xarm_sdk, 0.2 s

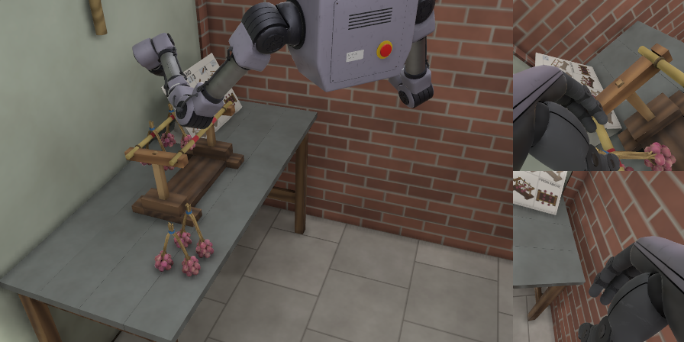R 483 -331 362, -1 2 -100, 100 9 -1, 30, tips 15 24 124, 22 69 125, 5 69 125, -13 70 122, -33 70 110. L 549 363 351, -1 0 -100, -66 75 1, 34, tips 15 -22 125, 23 -71 125, 5 -71 125, -13 -72 122, -33 -72 110. Base. Camera -1080 716 1121, 77 -31 -56, -40 -92 -3
right.set_servo_cartesian([482.6, -331.1, 361.6, -179.7, -1.1, 95.1])
right.set_gripper_position(267)
right.move_thumb(15.4, 23.9, 124.0)
right.move_index(22.5, 69.0, 124.9)
right.move_middle(5.0, 69.1, 125.1)
right.move_ring(-12.8, 69.7, 122.0)
right.move_little(-32.9, 69.9, 109.5)
left.set_servo_cartesian([549.3, 362.9, 350.7, 179.6, -0.3, -138.9])
left.set_gripper_position(303)
left.move_thumb(15.3, -22.1, 124.7)
left.move_index(22.7, -71.4, 125.2)
left.move_middle(5.0, -71.2, 125.2)
left.move_ring(-13.0, -71.5, 121.8)
left.move_little(-33.3, -71.8, 109.6)
base.move(0.0, 0.0, 0.0)

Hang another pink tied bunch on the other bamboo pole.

right.set_servo_cartesian([479.8, -329.8, 360.0, -179.6, -1.1, 95.1])
right.set_gripper_position(266)
right.move_thumb(15.4, 24.0, 124.0)
right.move_index(22.5, 68.9, 125.0)
right.move_middle(5.0, 69.1, 125.0)
right.move_ring(-13.1, 69.7, 122.0)
right.move_little(-32.4, 69.2, 109.5)
left.set_servo_cartesian([546.5, 364.3, 349.6, 179.5, -0.3, -138.9])
left.set_gripper_position(304)
left.move_thumb(15.4, -22.1, 124.8)
left.move_index(22.7, -71.5, 125.2)
left.move_middle(5.0, -72.0, 125.2)
left.move_ring(-12.6, -71.6, 121.7)
left.move_little(-33.6, -71.9, 109.6)
base.move(-27.5, 9.0, 1.7)
